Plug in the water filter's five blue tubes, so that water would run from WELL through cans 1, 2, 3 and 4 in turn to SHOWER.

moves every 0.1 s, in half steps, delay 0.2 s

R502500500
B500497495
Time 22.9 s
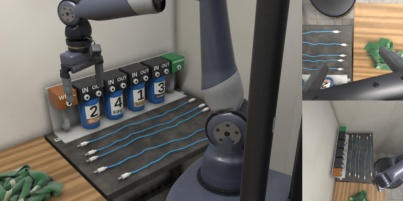C525 R451603480499600500443499418110e528524454

B499488481
B497477463
B495468449
B494463441
R502498500 B493461437
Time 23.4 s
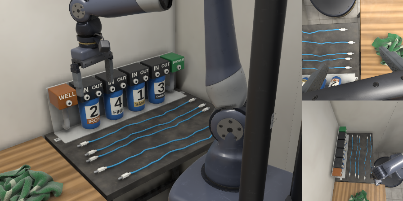C525 R459604493500600500437500422110e532524460

B494463440
B495470451
B497479466
B498490483
hold
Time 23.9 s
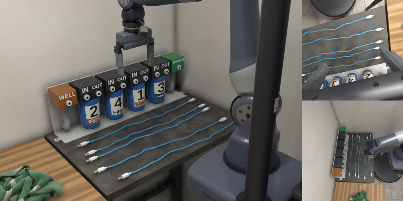C525 R487603527499600500422499437110e552524479

hold
hold
hold
R511504516500506502460
R522510535502512502460
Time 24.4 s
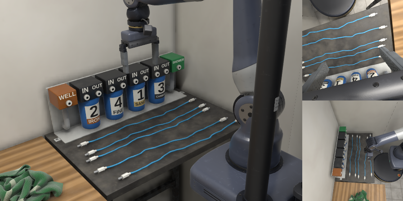C525 R489604528499600500421499438110e554524480

R536518559505520503460
R547522578507528505460
R553526589509532505460
R553526591509532503460
R553526593509532503460
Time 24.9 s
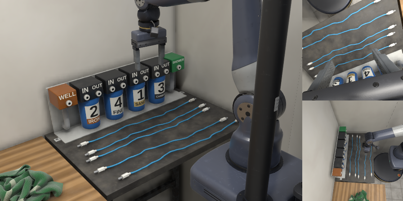C525 R497608543497600504412499453077e555524483

R556526594511532502466
R553526591511532502500
R553526591511532502500
R553528593510532500500
R553528593510532498500
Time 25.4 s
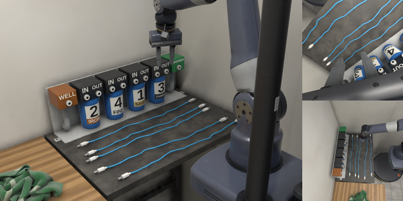C525 R511615567497599513402499482032e555526493

R553528589510532498500
R553528591512534500500
R553526589512532498500
R551528589510532498500
R551536591510534498500
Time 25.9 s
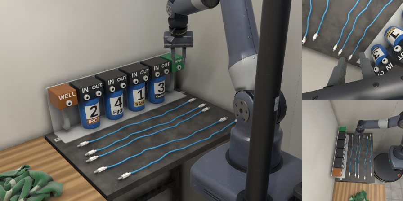C525 R525623593502598522401499513029e554532507

R548544585512534496500
R543554580511534494500
R538564575509534494500
R531574568510534496500
R526584559511534494500
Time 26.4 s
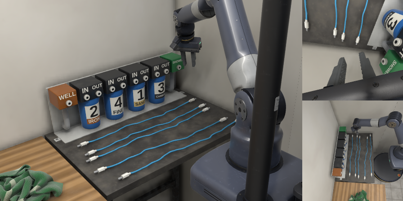C525 R538635616513595527410500543029e553543525

R516592546509532494500
R508598537507528495500
R502600528507526495500
R499598518507524495500
R497574509505518495500
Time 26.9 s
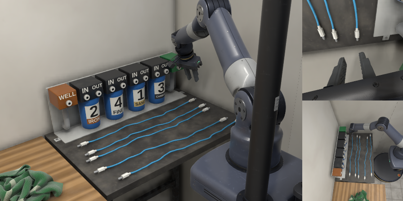C525 R543659630526592528427500568029e549563542

R498550502504510497500
R498522500502504500500
hold
hold
hold
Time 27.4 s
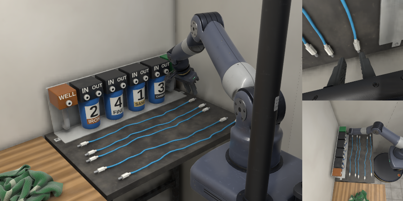C525 R543675633532591527435500576029e545577549

hold
hold
R502496498
hold
R502498498
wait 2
R499512504500504500500
R496528511500506500500
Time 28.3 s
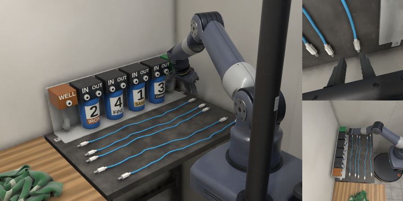C525 R543674633532591527435500576029e545577548

R496542515500506500500
R499544516500506498500
R502540512
R501530508502502500500
R503518504
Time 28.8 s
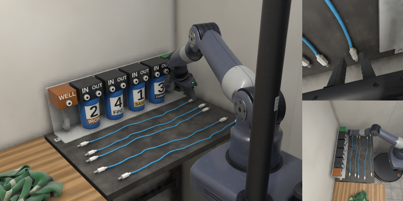C525 R542683636534591525439501579029e544587552

R502510500
R500504498
R500504498
R500504498
hold
hold
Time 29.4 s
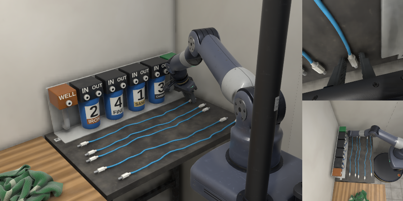C525 R542687637534590526440500580029e544592553

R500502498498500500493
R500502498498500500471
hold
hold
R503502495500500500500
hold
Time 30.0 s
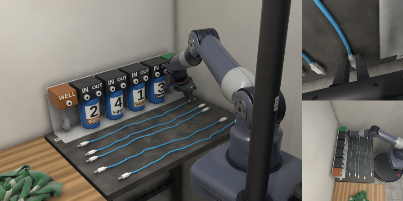C525 R542687638534591526440500580014e544592553

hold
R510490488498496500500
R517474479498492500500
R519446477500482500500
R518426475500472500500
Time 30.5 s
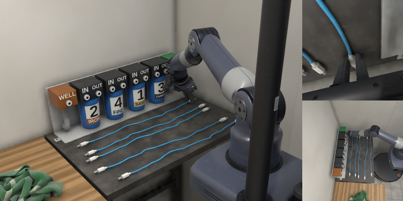C525 R542687637534591526439500579014e544590553

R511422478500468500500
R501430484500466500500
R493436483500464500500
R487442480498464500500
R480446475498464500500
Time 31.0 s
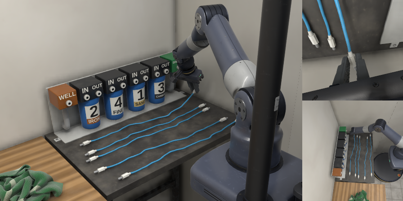C525 R546670631526590534421500561015e549569545

R475454472500464500500
R468460467500464502500
R462464464500466502500
R455468461500464500500
R453474459500464500500
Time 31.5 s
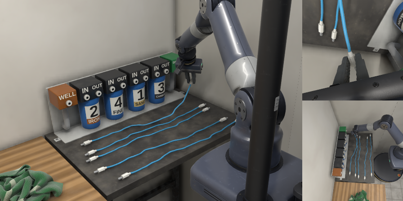C525 R540657624513591540405500531014e551554536

R448480456498464500500
R444482452498466500500
R444484452500466502500
R444486452500464502500
R442486453498462500500
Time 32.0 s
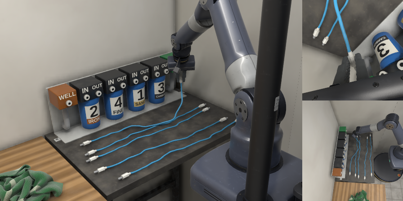C525 R526650613499591542400500498014e549546526

R442486457498464500500
R444490468500464500500
R446494482500464500500
R447498500498464502500
R452502516498466502500
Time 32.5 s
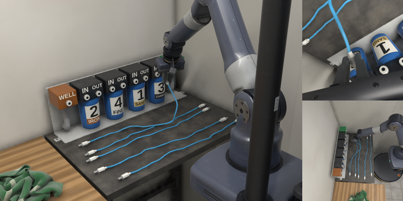C525 R510647602485591540407500464014e546541520

R463506524500472500500
R474506525500478500500
R486504514
hold
hold
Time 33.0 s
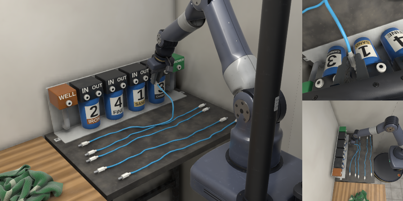C525 R498648605475591533420500439014e543546525

hold
hold
hold
hold
hold
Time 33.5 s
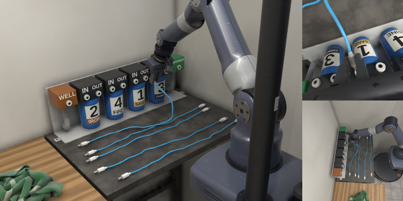C525 R498648606474591533421500439014e543547525

hold
R500498500493498495500
R498498502486498488500
R497498505479500481500
R496498503474502478500
R496496503474502480500
R498496502481500485500
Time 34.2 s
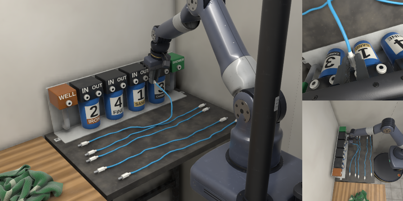C525 R497648607483596521421500438014e541551528

R500498500491500491500
hold
hold
hold
R495498505498500500500
R490498512
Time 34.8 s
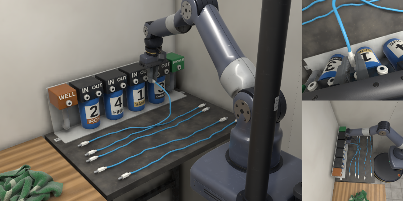C525 R496648607493599510421501438014e537558533

R488500514
R490498512
R491498509
R493500509502500502500
R495498507
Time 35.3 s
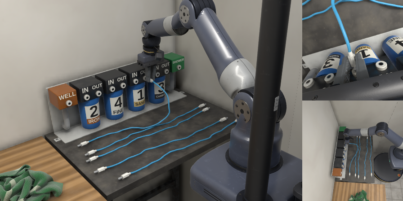C525 R494648610493599509421500438014e535562535

hold
hold
R492498511
R487498518505500503500
R481500523
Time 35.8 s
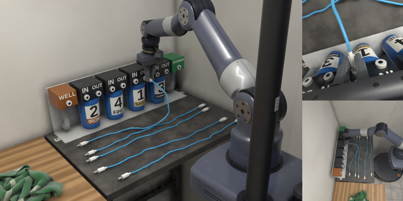C525 R493648611493599509421500438014e535563536

R482500525507500505500
R480500528
R480500528
R480500528
hold
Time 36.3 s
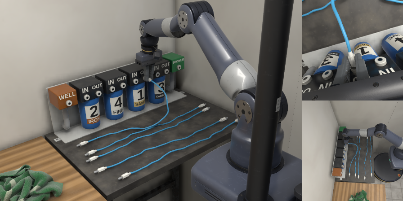C525 R492648612493599508421500438014e534566537

R490500514505500503500
R499498504
R502498500502500502500
R503498495
R503498495500500500500
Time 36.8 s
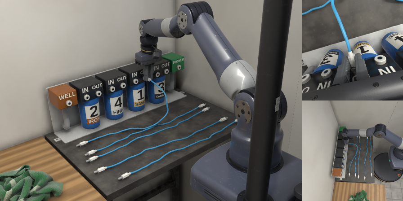C525 R492648613493599509421500438014e534566537

hold
hold
R503498495500500500515
hold
hold
R502498500
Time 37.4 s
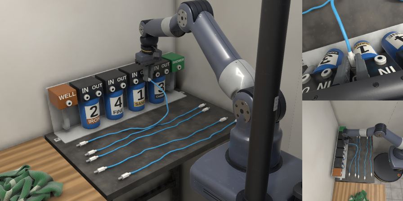C525 R492648613493599509421500438015e534565537

hold
hold
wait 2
R505482493500498500500
R506466485500496500500
R497448466502486502500
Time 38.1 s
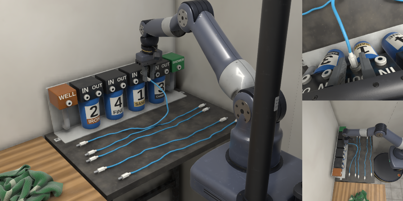C525 R492648613493599509421500438029e534565537

R483444444503476504500
R460460427505470505500
R441486422505468505500
R430498420505466505500
R430500420503466506500
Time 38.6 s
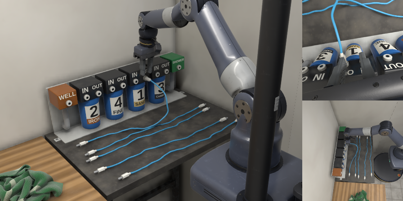C525 R488637602489599510432500427029e535553527

R432500420503466508500
R432500420503464508500
R432500420503464508500
R433500422501466508500
R432500420501466508500
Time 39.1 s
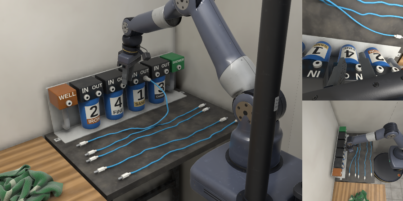C525 R469637580480598509459500409029e530547516

R433500422501466508500
R433504424499466508500
R436510429499466508500
R441520437500464510500
R451530447499464508500
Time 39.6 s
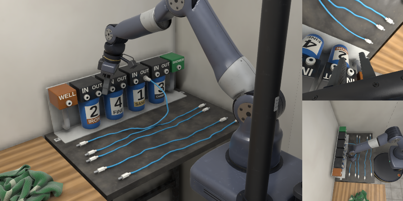C525 R450638559472596503490500400029e524545508

R457544458497464509500
R463556470497466509500
R473570482497466509500
R478580491497464509500
R486588502497466509500
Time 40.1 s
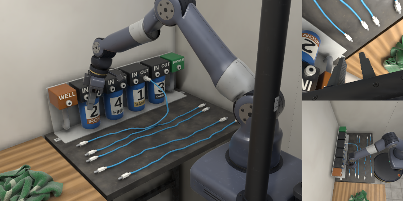C525 R436648546466594491524500403029e515552508

R491590508497468509500
R495570507497476507500
R499546504499484504500
R500520502
R502506502500498500500
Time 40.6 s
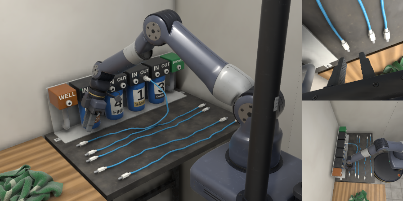C525 R431671546464591478551500414029e507569517

R502498500
hold
hold
hold
R494514503500502500500
R485532506500504500500
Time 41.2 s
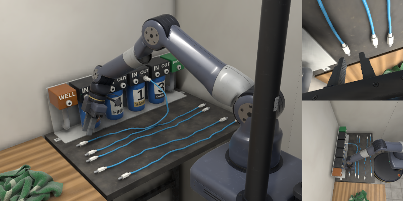C525 R431674547464591477554500416029e506572518

R481544505500504500500
R480546503500504500500
R486540502
R492532501500500502493
R498518500500500502500
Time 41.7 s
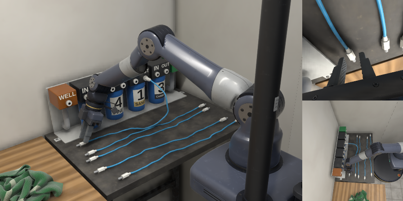C525 R426684548464591478552499414029e503580520

R502508500
hold
R504500499
hold
R504500499500500500477
hold
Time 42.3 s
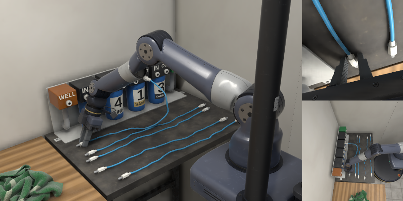C525 R425687548463590478552500414022e501584520

hold
hold
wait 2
R509488491500504500500
R515474481500510500500
R519448477500518500500
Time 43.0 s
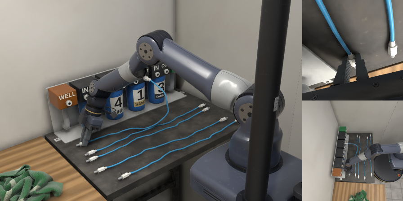C525 R426687548463590478552500414014e501584520

R519432477500528498500
R514428484500534500500
R509430491500534500500
R507434495500534500500
R507432495500536500500
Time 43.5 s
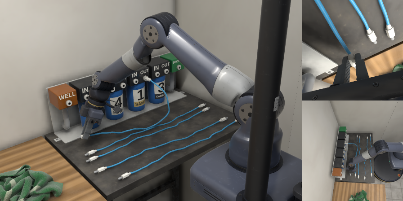C525 R429674543460590486533500406014e506568514

R510434496500536498500
R510436498502536498500
R514442502502534500500
R515442504500536500500
R517446507500536500500
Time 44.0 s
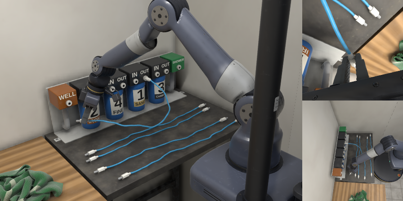C525 R431657542458591500500500400014e512553506

R522450511500536500500
R527456518500536500500
R532462523500536500500
R534472533500536500500
R533482539500536500500
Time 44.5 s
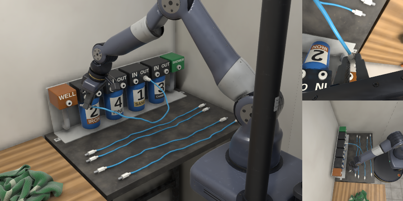C525 R436643544460591514467500406014e519544500

R521502541500534500500
R505514542500534500500
R490526540500536498500
R482530539500536500500
R481530533500530500500
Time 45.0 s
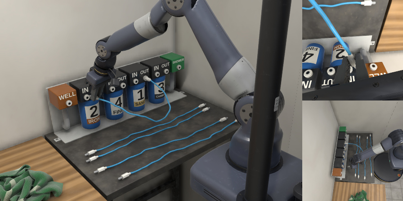C525 R442641555467591525438499422014e521544501

R486522525502522500500
R492512513502512500500
hold
hold
hold
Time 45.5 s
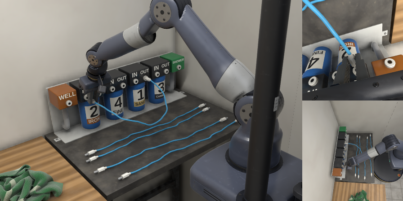C525 R438648563475591533421500439014e513552505

R499496504
R496496511498500502500
R494498513
R492498513
R492498511502500500500
R494498511502500502500
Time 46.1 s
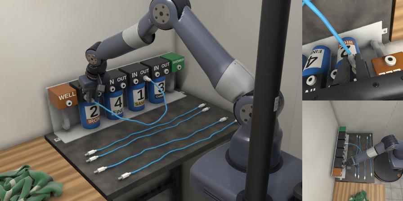C525 R436648565474591532421499439014e513553506

R495496509
hold
hold
hold
R495496509502500502500
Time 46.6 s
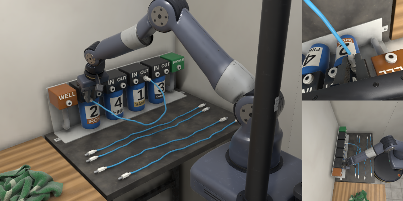C525 R435648566474591532421499439014e512555507

R488496516505500503500
R487496520
R483496523505500505500
R484496525
R485496521
R483496523
